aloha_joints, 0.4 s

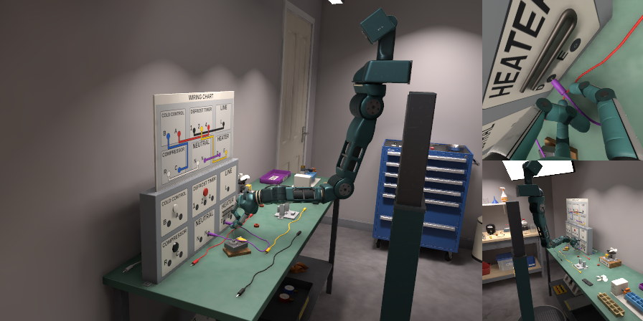R joints -34 8 83 -61 -31 -116, 558 214 903, 59 7 -80, -80 -9 -60, 32, tips 0 30 107, 19 11 153, -19 11 153. Torso joints 775. Base. Camera -61 1586 1504, 38 -90 -21, -92 -40 3
[-0.592, 0.135, 1.454, -1.067, -0.536, -2.020, 0.22, 0.000, 0.030, 0.107, 0.019, 0.011, 0.153, -0.019, 0.011, 0.153, 0.775, 0.000, 0.000, 0.000]

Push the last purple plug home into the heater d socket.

[-0.594, 0.133, 1.456, -1.066, -0.536, -2.019, 0.12, 0.000, 0.029, 0.106, 0.002, 0.001, 0.148, -0.003, 0.002, 0.148, 0.775, 0.000, 0.000, 0.000]
